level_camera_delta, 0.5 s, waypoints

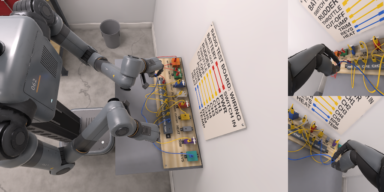R 56 706 116, 2 100 -5, 100 -2 -9, 0, tips 17 36 123, 24 58 125, 6 45 63, -14 43 56. L 91 699 411, 10 99 12, -81 15 -57, 0, tips 16 -37 123, 24 -58 125, 6 -45 63, -14 -43 56. Base. Camera 850, 5 92 38, 100 -5 0

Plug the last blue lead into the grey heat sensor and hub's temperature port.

R575489519538499504500t504521492i498479491m500500500r500500500 L581494400462486484500t507475489i498525488m500500500r500500500 B500500500
